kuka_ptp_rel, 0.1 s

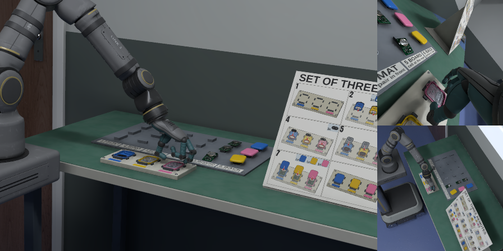R joints 3 27 -42 122 -38 16 86, 327 -334 17, 0 0 -100, 1 -100 0, 31, tips 12 9 91, 13 70 91, 6 37 62. Torso joints 485. Base. Camera -993 -1041 503, 86 44 -25, 47 -88 6

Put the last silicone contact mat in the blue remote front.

PTP_REL {A1 -0.02, A2 -0.29, A3 -0.02, A4 0.02, A5 -0.01, A6 0.22, A7 -0.15}
GRIP(31.3)
